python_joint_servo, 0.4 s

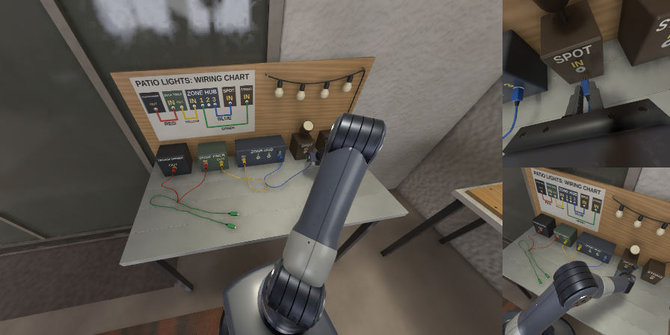R joints 49 48 79 68 29 87, 551 -424 70, 72 -15 -67, -20 -98 0, 14. Torso joints 428. Camera 18 105 661, 67 -24 -70, -35 -94 -1
arm.servo_j([0.853, 0.836, 1.379, 1.188, 0.498, 1.515])
arm.gripper.move(0.014)
torso.move(0.428)

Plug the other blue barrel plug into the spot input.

arm.servo_j([0.835, 0.869, 1.311, 1.127, 0.515, 1.581])
arm.gripper.move(0.000)
